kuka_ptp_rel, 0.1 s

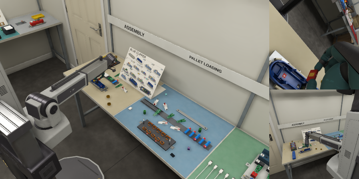R joints -7 83 231 31 -108 -159, 667 175 902, 14 32 -94, -95 31 -3, 3, tips 18 30 104, 18 65 104, 7 33 70, -8 29 64, -17 31 57. Torso joints 682. Base. Camera -373 -975 2065, 61 45 -65, 59 -81 -1

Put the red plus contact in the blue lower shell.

PTP_REL {A1 0.39, A2 -0.80, A3 2.4, A4 -0.85, A5 0.04, A6 -1.76}
GRIP(0.0)
